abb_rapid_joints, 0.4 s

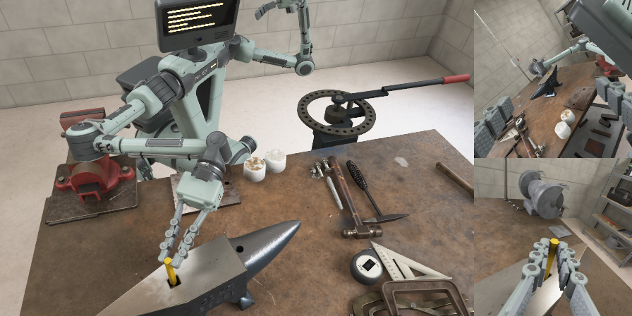R joints 139 74 -128 99 -151 102 -96, 528 -670 223, 19 -94 -28, -98 -21 3, 13. L joints 64 36 9 125 -58 81 -12, 325 112 375, 6 -100 -7, -94 -4 -34, 116. Torso joints 287. Camera 802 -882 782, -38 61 -69, 85 53 0
T_ROB_R: MoveAbsJ [139.1,73.6,-128.3,98.9,-151.1,101.9,-96.1], vmax, fine, tool0;
T_ROB_R: g_MoveTo 13.0;
T_ROB_L: MoveAbsJ [63.8,36.1,9.3,125.2,-58.2,81.0,-11.6], vmax, fine, tool0;
T_ROB_L: g_MoveTo 116.0;
Set_torso [287.4];

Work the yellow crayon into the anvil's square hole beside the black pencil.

T_ROB_R: MoveAbsJ [138.2,74.0,-128.6,100.3,-152.6,102.5,-93.4], vmax, fine, tool0;
T_ROB_R: g_MoveTo 0.1;
